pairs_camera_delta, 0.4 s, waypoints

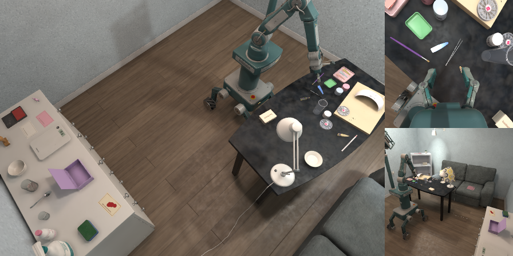R 858 -341 1659, 46 60 66, -17 78 -60, 50. Base. Camera 2202, -5 -47 -88

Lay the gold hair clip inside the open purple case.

position x=-49 y=+94 z=+34 rotation rx=+6.5 ry=-4.7 rz=-26.4 grip=-7 | base forward=+0 left=+0 turn_left=+0.0
